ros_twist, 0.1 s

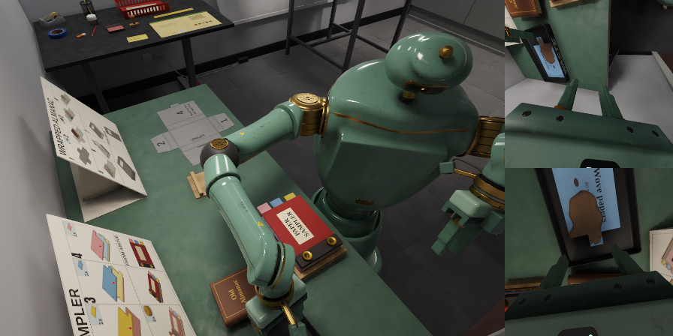R 640 -224 96, 18 18 -97, 75 -66 1, 80. L 470 70 235, 36 -21 -91, -36 86 -35, 40. Base. Camera 825 -245 773, -66 -14 -74, -21 98 0

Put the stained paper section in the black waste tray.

right_twist: {linear: {x: -0.191, y: -0.004, z: 0.115}, angular: {x: 0.00, y: 0.00, z: 0.00}}
right_gripper: {position: 0.080}
left_twist: {linear: {x: 0.000, y: 0.000, z: 0.000}, angular: {x: 0.00, y: 0.00, z: 0.00}}
left_gripper: {position: 0.040}
cmd_vel: {linear: {x: 0.000, y: 0.000}, angular: {z: 0.00}}
